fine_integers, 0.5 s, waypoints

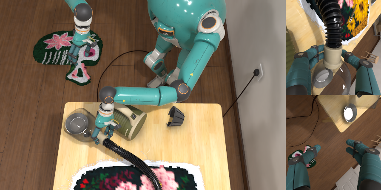R 578 -111 231, 37 10 -92, 91 16 38, 66, tips 0 -42 146, 12 41 146, -12 41 146. L 752 220 138, 49 23 -84, 86 1 50, 34, tips 0 25 144, 12 -26 146, -12 -27 146. Camera 878 610 1354, -30 -31 -90, -72 70 0
57762,-11103,23117,18368,22126,4658,6625,0,-4230,14581,1152,4080,14639,-1151,4131,14620,75168,21982,13760,19262,20733,7666,3433,0,2512,14449,1152,-2594,14631,-1152,-2668,14628

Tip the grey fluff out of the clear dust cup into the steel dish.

57746,-11101,23125,18371,22124,4665,6624,0,-4269,14505,1151,4036,14617,-1152,4095,14618,75366,20266,15564,20157,20809,9490,1989,0,-267,13241,1151,-243,13835,-1152,-335,13825
